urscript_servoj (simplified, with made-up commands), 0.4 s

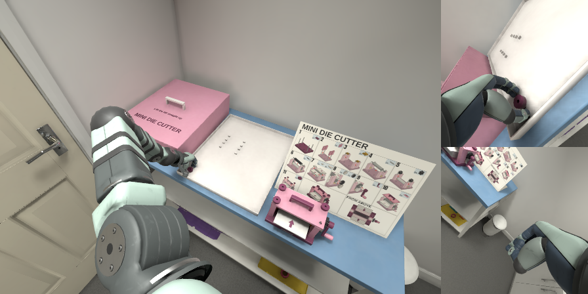R joints 147 23 -51 119 -48 -6 -61, 392 -411 244, -1 0 -100, 94 35 -1, 0, tips 18 37 68, 15 38 104, 5 37 62, -9 34 56. L joints 131 83 -22 82 -14 5 -62, 323 615 19, 1 1 -100, -92 -38 -1, 38, tips 13 -14 104, 20 -65 105, 5 -64 105, -9 -34 55. Torso joints 842. Base. Head 54 46. Camera 100 67 757, 41 57 -72, 81 -58 0
right: servoj([2.5708, 0.4099, -0.8973, 2.0818, -0.8321, -0.1123, -1.0608])
right: rq_move(255)
right: set_thumb([0.018, 0.037, 0.068])
right: set_index([0.015, 0.038, 0.104])
right: set_middle([0.005, 0.037, 0.062])
right: set_ring([-0.009, 0.034, 0.056])
left: servoj([2.2940, 1.4414, -0.3924, 1.4318, -0.2527, 0.0915, -1.0885])
left: rq_move(135)
left: set_thumb([0.013, -0.014, 0.104])
left: set_index([0.020, -0.065, 0.105])
left: set_middle([0.005, -0.064, 0.105])
left: set_ring([-0.009, -0.034, 0.055])
set_torso([0.842])
set_base([0.000, 0.000, 0.0000])
set_head([0.9480, 0.7990])

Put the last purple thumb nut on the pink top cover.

right: servoj([2.5703, 0.4088, -0.8961, 2.0818, -0.8314, -0.1117, -1.0597])
right: set_thumb([0.019, 0.037, 0.067])
right: set_index([0.014, 0.039, 0.104])
left: servoj([2.2823, 1.4719, -0.3444, 1.4203, -0.2241, 0.0852, -1.1210])
left: rq_move(149)
left: set_thumb([0.013, -0.017, 0.104])
left: set_index([0.020, -0.061, 0.105])
left: set_middle([0.005, -0.061, 0.105])
set_head([0.9466, 0.7993])
